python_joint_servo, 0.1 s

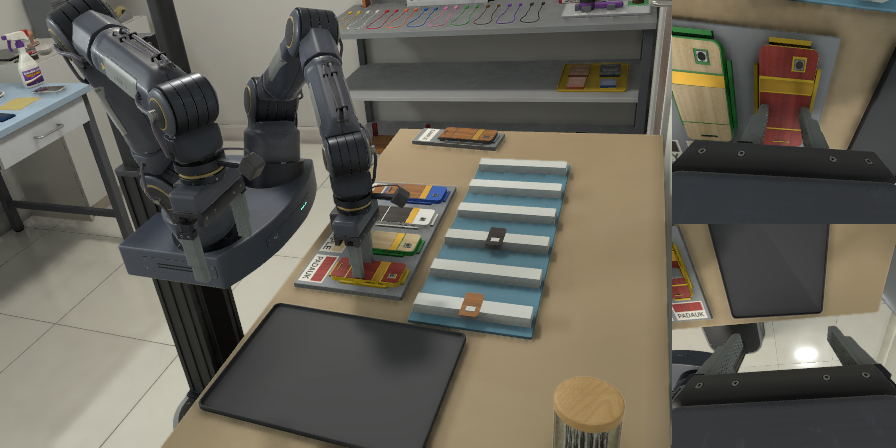R joints 8 2 -23 90 -17 78 -29, 340 -466 228, 0 0 -100, 1 -100 0, 110. L joints -45 67 3 66 -19 63 58, 430 -196 33, 0 0 -100, 1 -100 0, 39. Torso joints 483. Base. Camera 866 -1118 712, -40 77 -50, 91 38 -14
right.servo_j([0.134, 0.028, -0.400, 1.574, -0.294, 1.363, -0.506])
right.gripper.move(0.110)
left.servo_j([-0.786, 1.167, 0.058, 1.158, -0.327, 1.099, 1.019])
left.gripper.move(0.039)
torso.move(0.483)
base.move(0.000, 0.000, 0.000)

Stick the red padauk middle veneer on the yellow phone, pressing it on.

right.servo_j([0.134, 0.029, -0.400, 1.572, -0.294, 1.365, -0.506])
left.servo_j([-0.787, 1.164, 0.058, 1.155, -0.325, 1.107, 1.018])
